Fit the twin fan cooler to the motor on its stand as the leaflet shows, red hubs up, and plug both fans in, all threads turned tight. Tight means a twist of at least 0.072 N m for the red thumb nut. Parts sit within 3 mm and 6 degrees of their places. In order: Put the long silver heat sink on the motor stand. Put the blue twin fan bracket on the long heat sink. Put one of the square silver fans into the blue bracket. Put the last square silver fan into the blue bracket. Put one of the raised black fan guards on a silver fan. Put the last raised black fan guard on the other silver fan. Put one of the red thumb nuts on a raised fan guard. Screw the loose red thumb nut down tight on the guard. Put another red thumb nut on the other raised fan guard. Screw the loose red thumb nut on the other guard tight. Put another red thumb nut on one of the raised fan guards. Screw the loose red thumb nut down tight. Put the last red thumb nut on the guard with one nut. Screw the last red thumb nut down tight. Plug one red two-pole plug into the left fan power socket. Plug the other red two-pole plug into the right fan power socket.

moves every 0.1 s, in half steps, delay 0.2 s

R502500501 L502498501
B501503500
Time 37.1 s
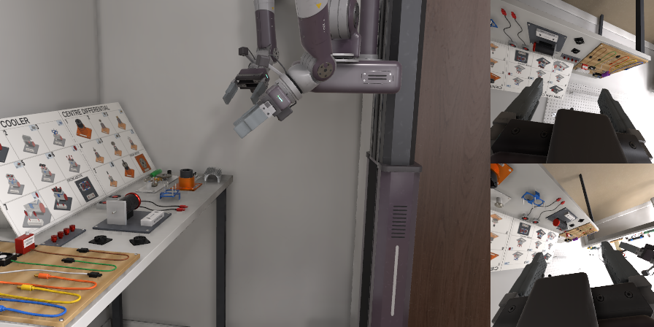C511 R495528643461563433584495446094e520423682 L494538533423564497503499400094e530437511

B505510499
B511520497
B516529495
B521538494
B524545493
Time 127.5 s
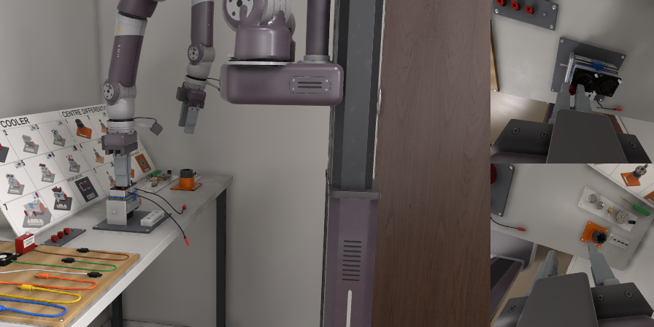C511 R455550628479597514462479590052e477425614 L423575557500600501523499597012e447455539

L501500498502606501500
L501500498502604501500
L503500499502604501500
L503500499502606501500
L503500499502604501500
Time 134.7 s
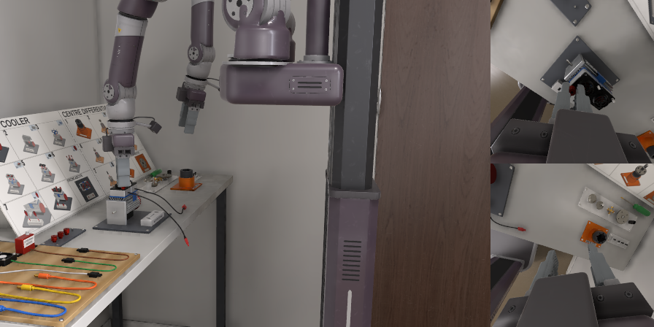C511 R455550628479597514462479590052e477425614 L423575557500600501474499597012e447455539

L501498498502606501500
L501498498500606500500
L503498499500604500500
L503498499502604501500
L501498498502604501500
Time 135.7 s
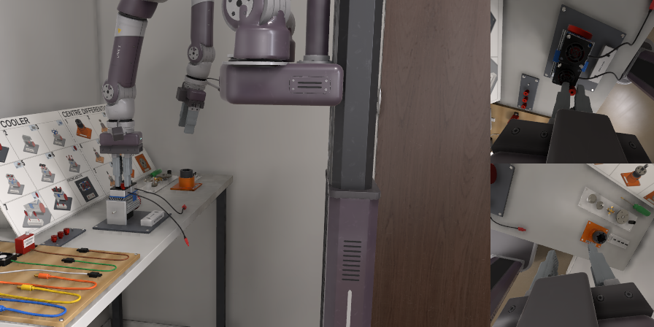C511 R455550628479597514462479590052e477425614 L422575557500600501599500488012e447455539

L503498499501604503500
L503498499500604500500
L503498499500606500500
L503498499502604501500
L503498499502598501500
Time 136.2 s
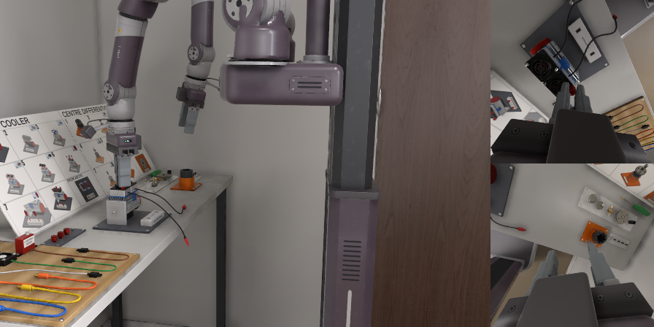C511 R455550628479597514462479590052e477425614 L422575557500600500545501411012e447455539

L503498499502590501500
L503498499500566500510
L503498499500532500507
hold
hold
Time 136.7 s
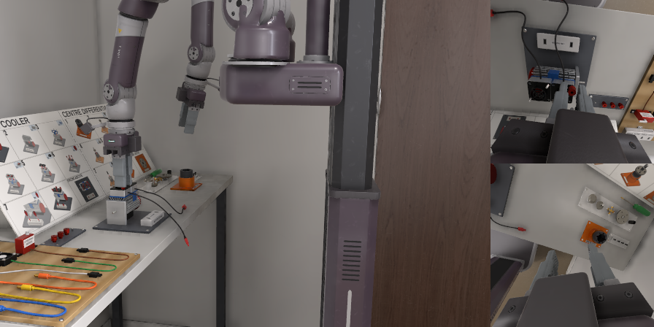C511 R455550628479597514462479590052e477425614 L423575557500600500471500404022e448455539

L501498496501480498500
L501498496501444498500
L501498498500416500500
L503500499500398500500
L503500499500392500500
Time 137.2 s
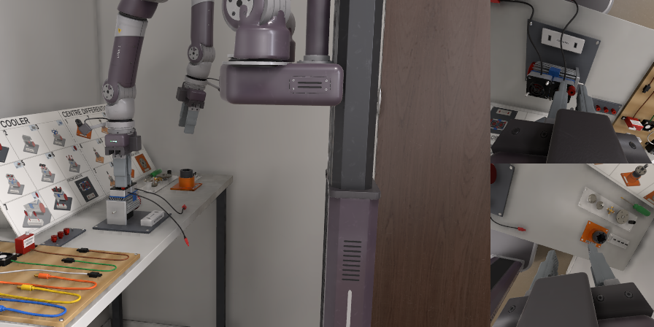C511 R455550628479597514462479590052e477425614 L423575557500600501497501400019e447455538

L501498498500390500500
L501498498498390499500
L501498498498390499500
L501498498500388500500
L502498497500388500500
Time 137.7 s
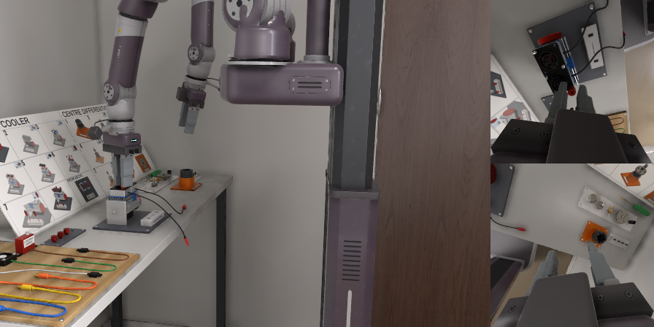C511 R455550628479597514462479590052e477425614 L423575557500600501583500444019e447455539

L502498497500390500500
L501500498500390500500
L501500498501390498500
L504498498501388498500
L502498497498388499500
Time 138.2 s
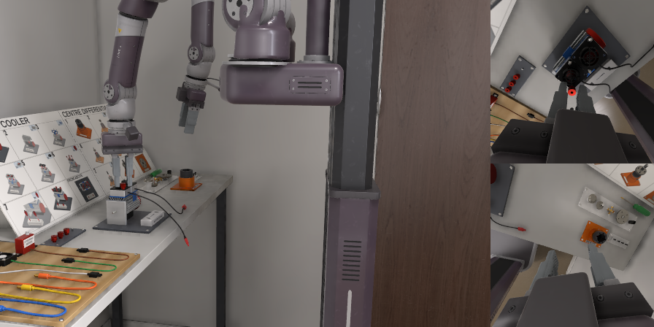C511 R455550628479597514462479590052e477425614 L422575557499600501591500543019e447455539

L501498498498390499500
L501498498500388500500
L501498498500390500500
L501498498500390500500
L501498498500388500500
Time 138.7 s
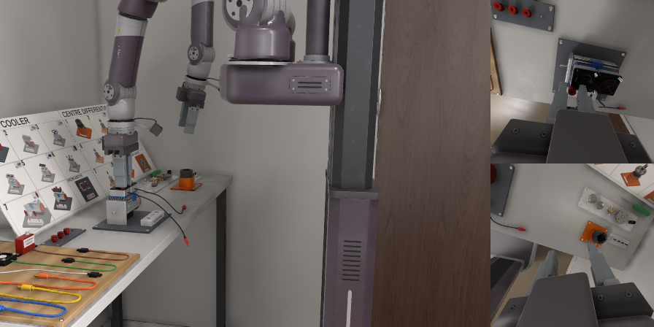C511 R455550628479597514462479590052e477425614 L423575557500600501509499600019e447455539

L503498499500390500500
L503498499500388500500
L501498498500388500500
L501498498500390500500
L501498498500388500500
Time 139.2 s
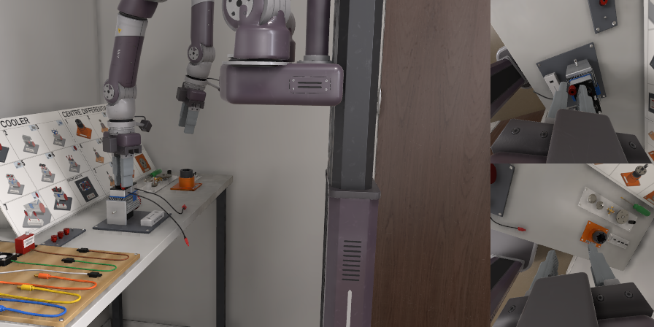C511 R455550628479597514462479590052e477425614 L423575557500600500419500559019e447455539

L501500498500390500500
L501500498500394500500
L501498498500404500500
L502498497500430500500
L502498497500468500500
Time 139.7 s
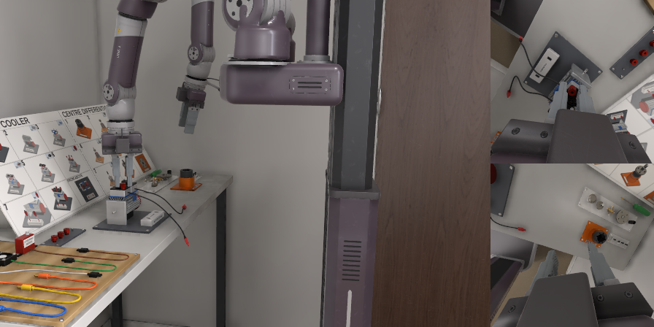C511 R455550628479597514462479590052e477425614 L423575557500600501407500462019e447455539

hold
hold
L501498498500500500491
hold
hold
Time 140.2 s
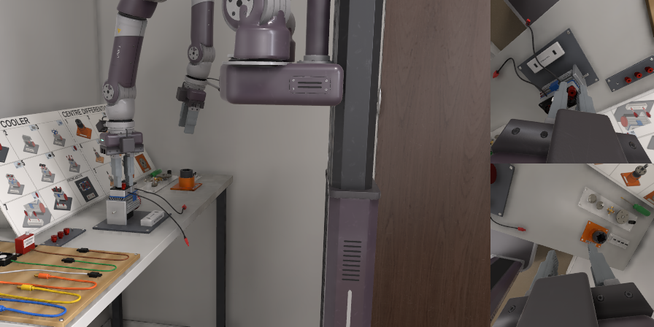C511 R455550628479597514462479590052e477425614 L423575557500600501419501442019e447455539

L503498499502500501497
L503498499502506501494
L501498498500538500494
L501498498500572500500
L503498499502594501500
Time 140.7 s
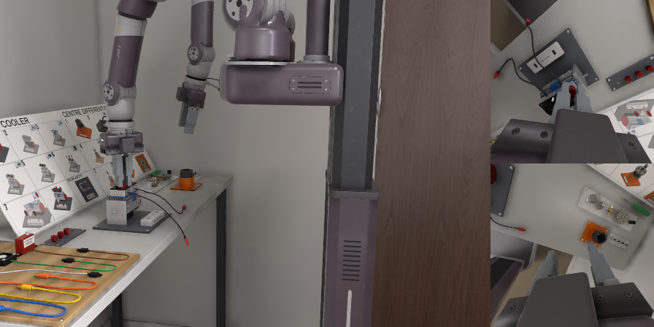C511 R455550628479597514462479590052e477425614 L423575557500600501416501446012e447455539

L503498499502604501500
L503498499502610501500
L503498499500612500500
L503498499500610500500
L503498499502612501500
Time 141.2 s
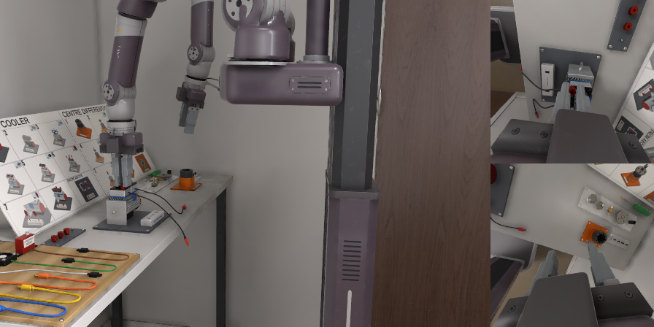C511 R455550628479597514462479590052e477425614 L422575557500600501406500535012e447455539

L503498499502612501500
L503498499502612501500
L503498499500612500500
L503498499500612500500
L504498498502610501500
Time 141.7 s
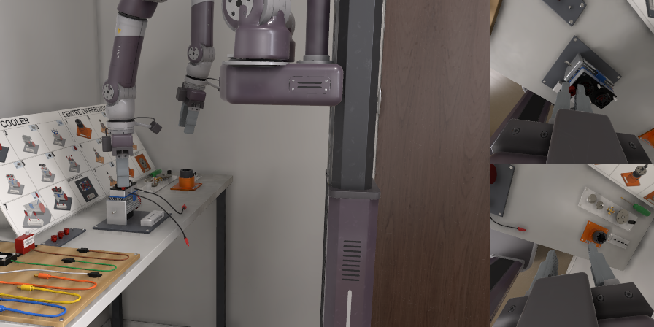C511 R455550628479597514462479590052e477425614 L422575557500600501483499598012e447455539

L504498498502612501500
L504498498500612500500
L504498498500612500500
L504498498500610500500
L504498498500610500500
